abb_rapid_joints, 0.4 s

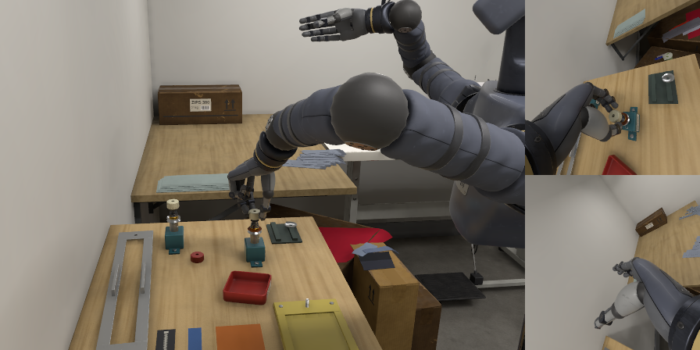R joints 120 72 -68 137 -126 97 -28, 462 -292 461, 91 37 -17, 37 -93 -4, 96, tips 15 -12 123, 21 106 124, 4 106 125, -13 107 122, -28 104 102. L joints 118 33 -120 109 84 -39 40, 532 50 108, 0 1 -100, -75 66 0, 28, tips 15 -25 124, 23 -69 125, 6 -68 125, -10 -41 65, -21 -39 58. Torso joints 626. Base. Camera 345 1055 545, 16 -93 -33, -98 -17 1
T_ROB_R: MoveAbsJ [120.1,72.0,-67.8,136.5,-125.6,96.5,-27.9], vmax, fine, tool0;
T_ROB_R: g_MoveTo 96.0;
T_ROB_R: Set_thumb [14.9,-12.0,123.1];
T_ROB_R: Set_index [21.1,105.6,124.2];
T_ROB_R: Set_middle [3.9,106.3,125.3];
T_ROB_R: Set_ring [-12.6,106.7,121.6];
T_ROB_R: Set_little [-28.2,104.4,102.2];
T_ROB_L: MoveAbsJ [117.8,33.3,-119.8,108.9,84.1,-39.0,39.8], vmax, fine, tool0;
T_ROB_L: g_MoveTo 28.2;
T_ROB_L: Set_thumb [14.7,-25.2,124.0];
T_ROB_L: Set_index [23.3,-68.7,125.4];
T_ROB_L: Set_middle [5.8,-68.3,125.2];
T_ROB_L: Set_ring [-9.9,-41.2,64.8];
T_ROB_L: Set_little [-21.3,-39.0,58.4];
Set_torso [625.7];
Set_base [0.0,0.0,0.0];

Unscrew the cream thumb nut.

T_ROB_R: MoveAbsJ [120.1,72.1,-67.8,136.6,-125.7,96.5,-27.9], vmax, fine, tool0;
T_ROB_L: MoveAbsJ [107.3,36.2,-109.0,98.1,113.7,-44.2,-18.0], vmax, fine, tool0;
T_ROB_L: Set_thumb [14.9,-25.3,124.0];
T_ROB_L: Set_index [24.0,-67.9,125.4];
T_ROB_L: Set_middle [5.7,-68.1,125.2];
T_ROB_L: Set_ring [-9.9,-40.5,66.4];
T_ROB_L: Set_little [-21.5,-39.1,59.4];
Set_torso [626.6];
Set_base [-0.1,0.0,0.0];
